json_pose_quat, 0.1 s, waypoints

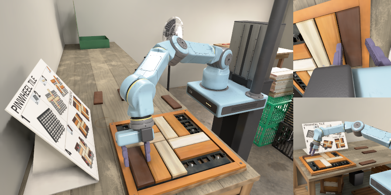R 648 463 912, 0 38 -93, 100 1 1, 52. Base. Camera 777 847 1304, -29 -85 -44, -95 32 0
{"arm": {"position": [0.648, 0.463, 0.912], "rotation": [0.135, -0.691, -0.697, -0.138], "gripper": 0.052}, "base": [0.000, 0.000, 0.000]}

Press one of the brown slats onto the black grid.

{"arm": {"position": [0.654, 0.463, 0.919], "rotation": [0.142, -0.691, -0.695, -0.138]}, "base": [0.000, -0.001, 0.000]}
